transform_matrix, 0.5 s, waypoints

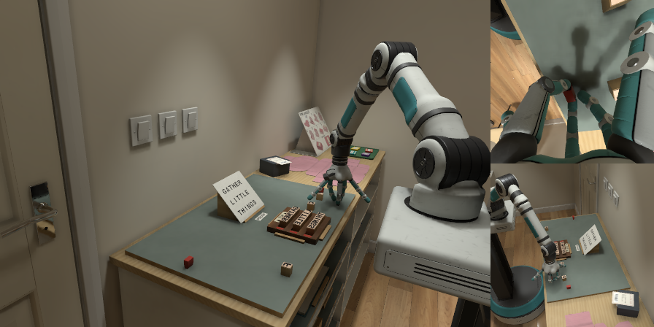R 376 -471 40, -5 0 -100, 34 -94 -2, 22, tips 0 -18 148, 113 -37 129, 10 14 147, -12 17 148, -112 -36 131. Base. Camera 131 809 566, 45 -85 -30, -88 -47 3
matrix: 0.941 0.335 -0.052 0.376 0.336 -0.942 0.001 -0.471 -0.049 -0.019 -0.999 0.040; gripper: 0.022; thumb: 0.000 -0.018 0.148; index: 0.113 -0.037 0.129; middle: 0.010 0.014 0.147; ring: -0.012 0.017 0.148; little: -0.112 -0.036 0.131
base: 0.000 0.000 0.000

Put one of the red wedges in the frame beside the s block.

matrix: 0.940 0.335 -0.060 0.376 0.335 -0.942 -0.002 -0.468 -0.057 -0.018 -0.998 0.055; gripper: 0.007; thumb: 0.000 -0.016 0.146; index: 0.107 -0.034 0.135; middle: 0.011 0.014 0.147; ring: -0.010 0.012 0.145; little: -0.109 -0.035 0.133
base: 0.000 -0.001 0.000
